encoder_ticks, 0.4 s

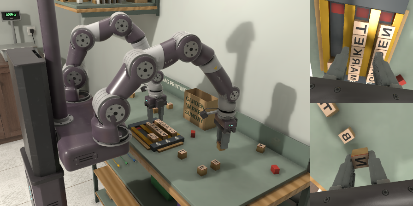R joints 10 38 21 81 -1 39 9, 504 -268 914, 0 -1 -100, 32 95 -1, 29. L joints -19 17 42 95 -1 25 -72, 398 73 902, 2 0 -100, 100 -2 2, 47. Torso joints 725. Base. Camera -261 -966 1526, 49 78 -40, 85 -53 2
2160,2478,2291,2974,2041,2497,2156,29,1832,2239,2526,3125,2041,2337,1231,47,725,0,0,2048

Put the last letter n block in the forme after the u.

1995,2352,2354,3127,2044,2414,1874,0,2007,2354,2461,2983,2053,2397,1019,52,725,0,0,2048
